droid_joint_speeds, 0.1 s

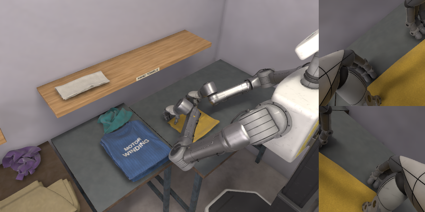R joints 45 31 -74 88 16 -60 76, 666 -80 18, 0 0 -100, 99 10 0, 41, tips 14 22 135, 25 79 135, 6 80 135, -11 80 132. L joints 32 24 -55 90 8 -68 62, 651 96 18, -1 0 -100, -100 4 1, 40, tips 14 -23 134, 25 -79 135, 7 -79 135, -11 -80 132. Torso joints 812. Base. Camera -147 858 1139, 57 -47 -67, -63 -77 0

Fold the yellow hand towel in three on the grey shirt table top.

[0.03, 0.01, -0.05, -0.02, 0.01, 0.03, 0.04, 0.60, 0.000, 0.000, 0.000, 0.000, 0.000, 0.000, 0.000, 0.000, 0.000, 0.000, 0.000, 0.000, 0.00, -0.01, 0.00, -0.03, -0.01, 0.02, 0.00, 0.62, 0.000, 0.000, 0.000, 0.000, 0.000, 0.000, 0.000, 0.000, 0.000, 0.000, 0.000, 0.000, -0.003, 0.000, 0.000, 0.00]
